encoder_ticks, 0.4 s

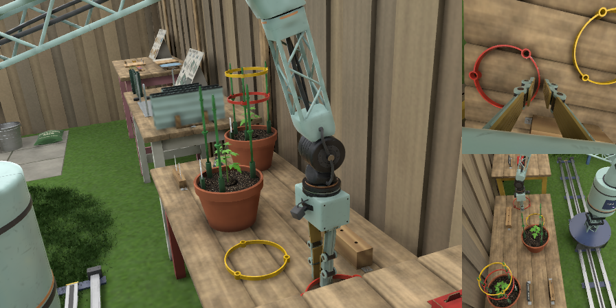R joints 97 67 98 0 15 -10, -69 -774 26, 0 0 -100, 100 5 0, 26. Torso joints 149. Base. Camera -845 -318 699, 90 -28 -35, -32 -94 -8
3155,2813,3162,2049,2218,1931,26,149,0,0,2048

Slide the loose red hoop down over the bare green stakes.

3155,2813,3162,2049,2218,1931,0,149,0,0,2048
